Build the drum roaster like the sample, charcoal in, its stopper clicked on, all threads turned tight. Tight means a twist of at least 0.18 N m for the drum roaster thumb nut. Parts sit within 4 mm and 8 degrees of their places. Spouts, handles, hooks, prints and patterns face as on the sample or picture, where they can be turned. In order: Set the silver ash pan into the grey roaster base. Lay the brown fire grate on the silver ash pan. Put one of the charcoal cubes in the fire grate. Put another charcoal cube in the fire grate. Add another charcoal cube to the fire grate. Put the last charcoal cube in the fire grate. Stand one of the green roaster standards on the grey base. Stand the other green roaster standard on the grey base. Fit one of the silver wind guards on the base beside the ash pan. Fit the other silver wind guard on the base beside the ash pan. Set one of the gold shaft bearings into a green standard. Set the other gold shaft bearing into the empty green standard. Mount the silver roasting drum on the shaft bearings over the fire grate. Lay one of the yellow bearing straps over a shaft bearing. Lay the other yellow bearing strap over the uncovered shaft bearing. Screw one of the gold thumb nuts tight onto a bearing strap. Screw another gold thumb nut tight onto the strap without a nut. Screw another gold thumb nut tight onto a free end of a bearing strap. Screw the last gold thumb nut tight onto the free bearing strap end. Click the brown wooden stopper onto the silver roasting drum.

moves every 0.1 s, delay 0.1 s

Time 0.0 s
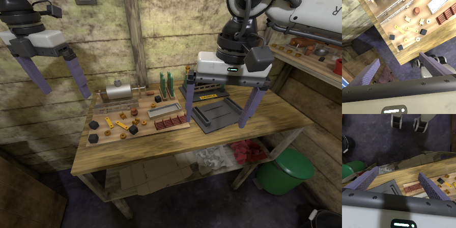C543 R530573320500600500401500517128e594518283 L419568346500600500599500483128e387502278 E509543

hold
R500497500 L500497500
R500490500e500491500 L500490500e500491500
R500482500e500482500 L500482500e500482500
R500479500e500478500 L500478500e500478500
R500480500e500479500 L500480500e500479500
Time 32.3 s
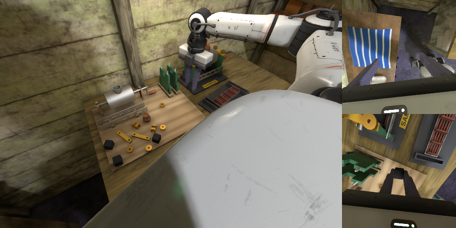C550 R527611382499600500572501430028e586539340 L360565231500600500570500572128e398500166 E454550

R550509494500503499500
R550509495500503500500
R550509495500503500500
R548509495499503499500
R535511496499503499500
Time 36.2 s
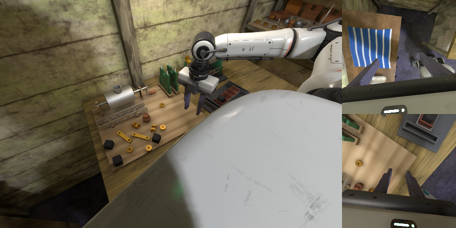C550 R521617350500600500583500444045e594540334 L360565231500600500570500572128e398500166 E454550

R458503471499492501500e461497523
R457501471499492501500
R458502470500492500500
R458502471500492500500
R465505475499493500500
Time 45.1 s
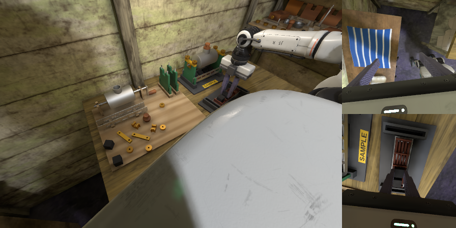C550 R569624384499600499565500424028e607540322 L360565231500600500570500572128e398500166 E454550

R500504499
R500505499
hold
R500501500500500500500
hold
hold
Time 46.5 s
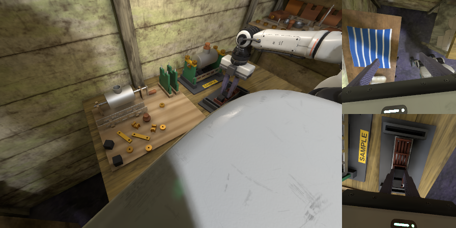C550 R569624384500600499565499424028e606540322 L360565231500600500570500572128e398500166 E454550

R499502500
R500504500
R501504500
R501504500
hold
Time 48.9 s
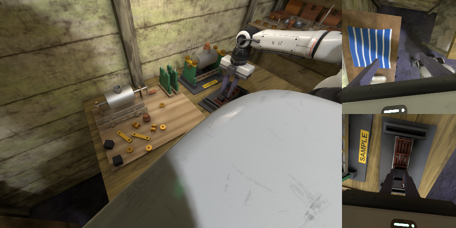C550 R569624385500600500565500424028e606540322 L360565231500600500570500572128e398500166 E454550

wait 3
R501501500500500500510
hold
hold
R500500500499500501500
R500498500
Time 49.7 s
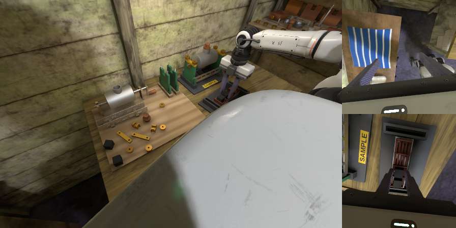C550 R569624385500600500565500424038e606540322 L360565231500600500570500572128e398500166 E454550

R499487500500500500500
R497476499500500500507
R483476491500497500500
R466483482500494500500
R455492477500493500500
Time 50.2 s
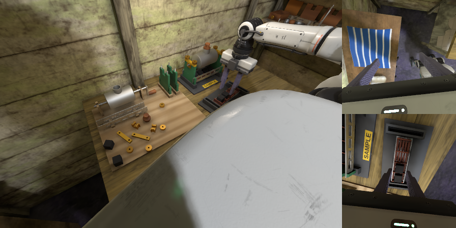C550 R566617383499600499567500425045e607539321 L360565231500600500570500572128e398500166 E454550

R452499476500492500500
R452502475500492500500
R452502475500492500500
R452502475499492500500
R452502475499492501500
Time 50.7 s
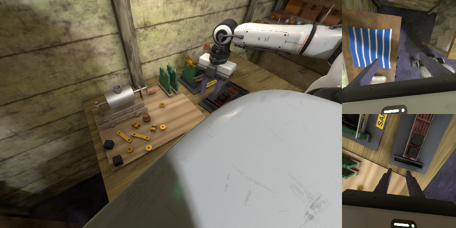C550 R540615370500600500577500436045e602539327 L360565231500600500570500572128e398500166 E454550

R452502476500492501500
R453502476500492501500
R453502475500492500500e468500523
R452502475500492500500e463499523
R452502476500492501500e460498521
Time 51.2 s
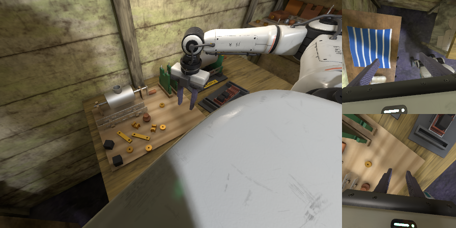C550 R514616357500600500586500448045e587541339 L360566231500600500570500572128e398500166 E454550

R452502475499492501500
R452502475499492501500
R452503475500492500500
R452502476500492501500
R452502476500492501500
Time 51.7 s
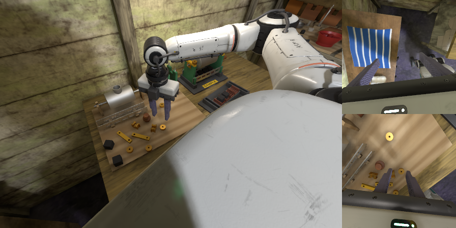C550 R488617343500600499593500462045e562541349 L360565231500600500570500572128e398500166 E454550

R453502476500492501500
R452502476500492501500
R452501475500492501500e449499495
R452501475500492500500
R452502476500492501500
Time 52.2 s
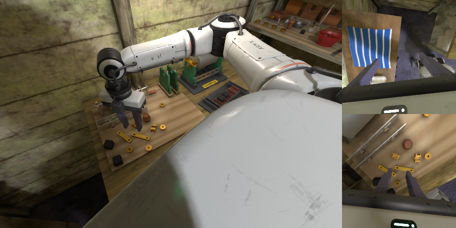C550 R461619330500600499597500477045e534542349 L360565231500600500570500572128e398500166 E454550

R454504477500492501500
R465507482500494501500
R478510488500496501500
R490508495
R497503499
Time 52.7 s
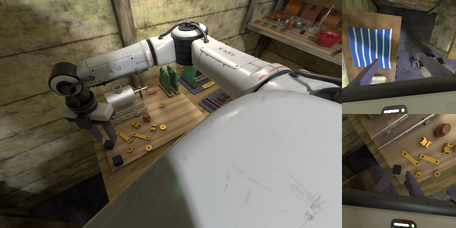C550 R441622319500600499599500489045e512545342 L360566231500600500570500572128e398500166 E454550

hold
hold
hold
R500509501501500500500
R499518501
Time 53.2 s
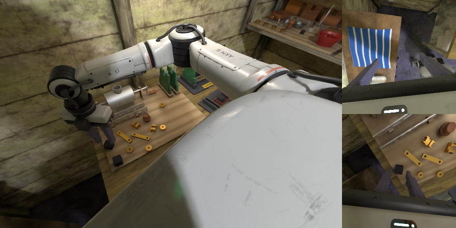C550 R440622319499600499599500489045e511545342 L360566231500600500570500572128e398500166 E454550

R499521501
R500518500
R500510499
R500503500
hold
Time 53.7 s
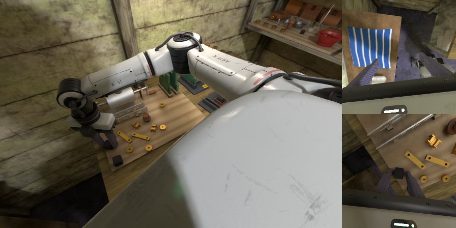C550 R440631319500600500599500489045e510549341 L360566231500600500570500572128e398500166 E454550

R500500500500500500479
R500500500
hold
hold
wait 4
R500498500
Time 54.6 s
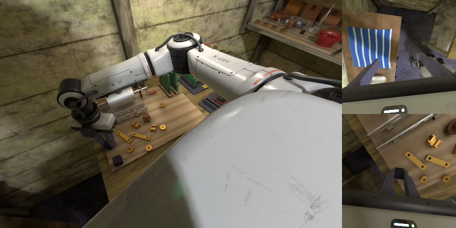C550 R440631319500600500599500489028e510549341 L360566231500600500570500572128e398500166 E454550

R502487501
R507476504500501500500
R522478512500504500500
R538485520500506499500
R547491524499507499500
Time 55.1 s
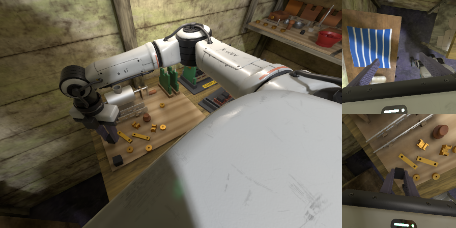C550 R446623323499600500599501485028e516546344 L360566231500600500570500572128e398500166 E454550

R548493525499508499500
R548495525500508499500e551492510
R547495525500507499500
R547496525500507499500
R547495525500508500500
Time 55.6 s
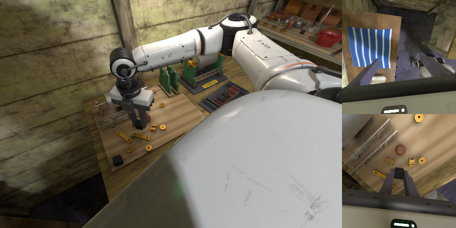C550 R472620336500600500596500472028e543542350 L360566231500600500570500572128e398500166 E454550

R547495525500508500500
R547495526500507499500
R547496525500507499500
R547496525500507499500
R548495525500508499500
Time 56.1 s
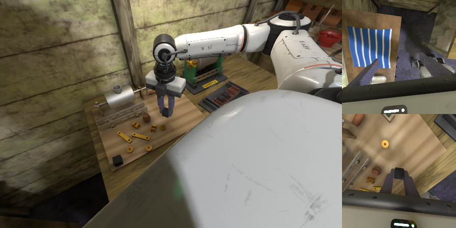C550 R498617350499600500591501458028e571541346 L360566231500600500570500572128e398500166 E454550

R547495525500508500500
R547495525500507500500
R547495525500507499500
R547496525500508499500
R547496525500508499500
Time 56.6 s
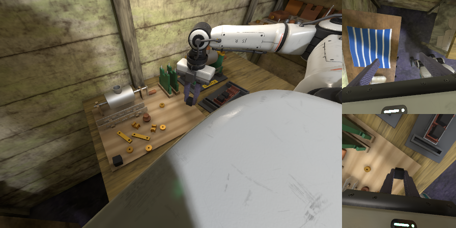C550 R524614364499600500584500446028e592540335 L360566231500600500570500572128e398500166 E454550

R548495525500507499500
R548495525501507500500
R547495526501508500500e516502484
R547496526500508499500e511504488 Le500502501
R546497525500507499500
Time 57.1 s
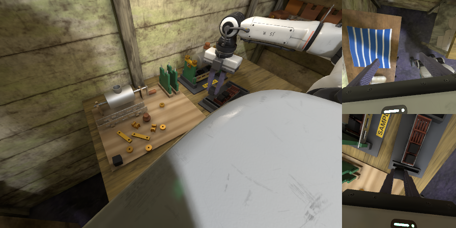C550 R551611378499600500575500434028e604538325 L360565231500600500570500572128e398499166 E454550

R546500525501507500500
R545507524501507500500
R542515522501507499500
R528521515
R513521508500502499500
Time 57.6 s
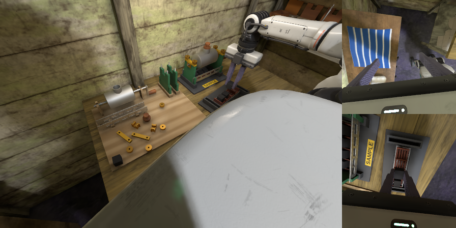C550 R575615390500600500566500425028e606539322 L360565231500600500570500572128e398500166 E454550

R504513503
hold
hold
hold
hold
R500506500
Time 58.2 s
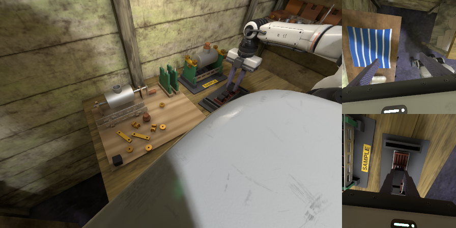C550 R577620391500600500565500424028e605539323 L360565231500600500570500572128e398500166 E454550

R500511500
R500513500
R499511500
R500509499
R500506500501500500500
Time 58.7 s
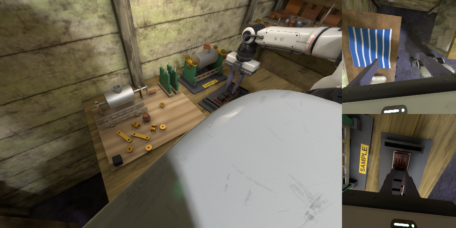C550 R577625391500600500565500424028e604539324 L360565231500600500570500572128e398500166 E454550

R500503500
hold
hold
R500501500500500500510
hold
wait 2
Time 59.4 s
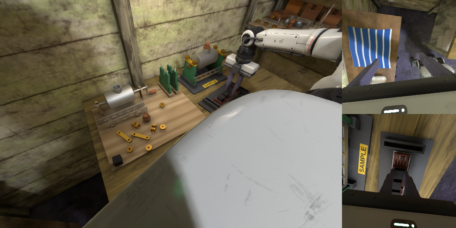C550 R577626391500600501565500424028e605539324 L360565231500600500570500572128e398500166 E454550

hold
hold
R500493500
R500480500
R492473494500498500507
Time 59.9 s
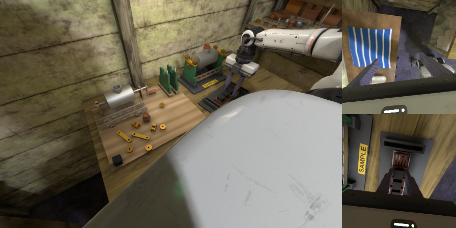C550 R577625391500600501565500424038e605539323 L360565231500600500570500572128e398500166 E454550

R479475485499494500500e505503494 Le499500500
R468483477499490500500
R460494472500488500500
R457501469500487500500
R457502469499487500500
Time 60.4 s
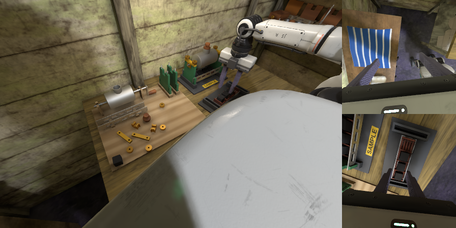C550 R564615382500600501575500434045e607540321 L360565231500600500570500572128e398500166 E454550

R457502469499487501500
R456502469499487501500
R456502469500487500500
R457502469500487500500
R457502469499487501500
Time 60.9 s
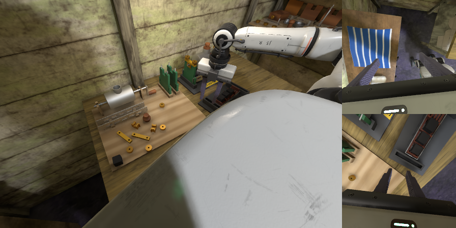C550 R540616365500600501589500454045e603539326 L360565231500600500570500572128e398500166 E454550

R457502469499487501500
R457502469499487500500
R457502470500487500500e469500523 Le500500499
R457502470500488501500e465498523
R457501470500488501500
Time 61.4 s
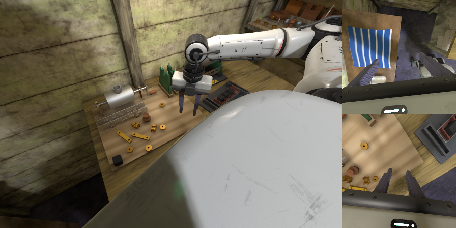C550 R516618348500600501597500478045e590540337 L360565231500600500570500572128e398500166 E454550

R457502469499487500500
R457502469499487500500
R457501469500487500500
R457501469500487501500e449501512
R457502470500487501500e448501508
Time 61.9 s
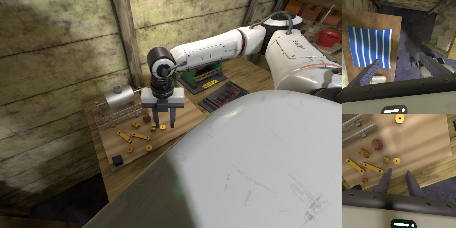C550 R492619331501600501600499502045e564541348 L360566231500600500570500572128e398500166 E454550

R457502470500487501500e447500504
R456502469499487501500
R456502469499487500500
R457502469500487500500
R458502470500487501500
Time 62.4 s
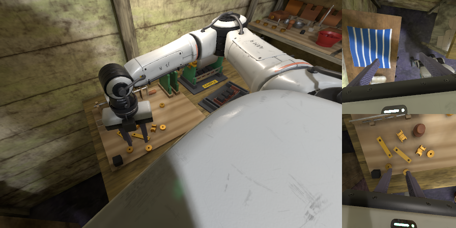C550 R468620315501600500596499526045e534542349 L360565231500600500570500572128e398500166 E454550

R465504475500490501500
R475509482500493501500
R486510490500496501500
hold
hold
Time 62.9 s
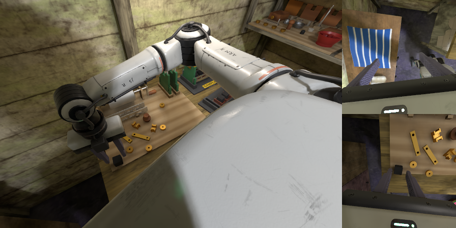C550 R452623303501600501591499542045e514545343 L360566231500600500570500572128e398500166 E454550

R500500501
hold
hold
hold
R500508500
R500516500500501500500
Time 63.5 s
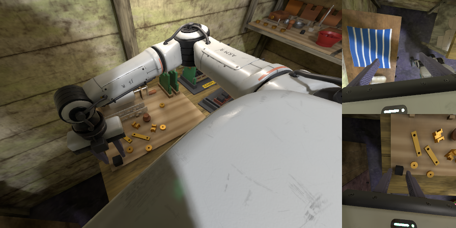C550 R452623303500600501591500542045e514545343 L360566231500600500570500572128e398500166 E454550

R500518499
R500516500
R500510500
hold
hold
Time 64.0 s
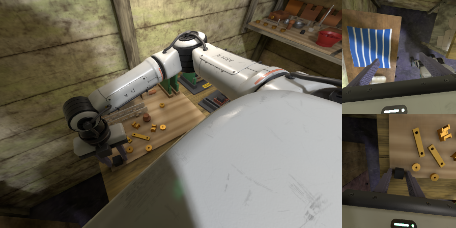C550 R452631303500600500591500541045e514550343 L360566231500600500570500572128e398500166 E454550

R500499500500500500479
hold
hold
hold
hold
hold
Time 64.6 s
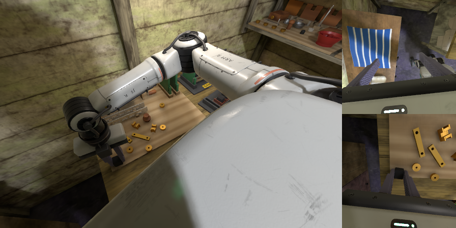C550 R452631303500600500591500541028e514549343 L360566231500600500570500572128e398500166 E454550

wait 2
R501498500
R502488501500501500500
R506477504500502500500e507485505
R520478514499505500500e523483511
R534484525499509500500e541490515
